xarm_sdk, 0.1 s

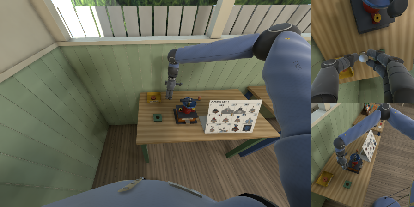R 824 -47 972, 1 1 -100, -99 16 -1, 21, tips 0 -21 176, 15 23 177, -15 22 178. Base. Camera 139 4 1614, 67 8 -74, 11 -99 0
arm.set_servo_cartesian([824.3, -47.0, 971.8, -179.5, 0.4, -98.9])
arm.set_gripper_position(117)
arm.move_thumb(0.0, -21.0, 175.7)
arm.move_index(15.2, 22.6, 177.4)
arm.move_middle(-15.2, 22.2, 177.8)
base.move(0.0, 0.0, 0.0)

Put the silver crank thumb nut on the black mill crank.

arm.set_servo_cartesian([810.7, -80.0, 1020.6, -179.9, 0.4, -82.2])
arm.set_gripper_position(35)
arm.move_thumb(0.0, -8.5, 171.2)
arm.move_index(15.2, 13.6, 174.8)
arm.move_middle(-15.2, 12.0, 174.8)
base.move(0.0, 0.1, 0.0)
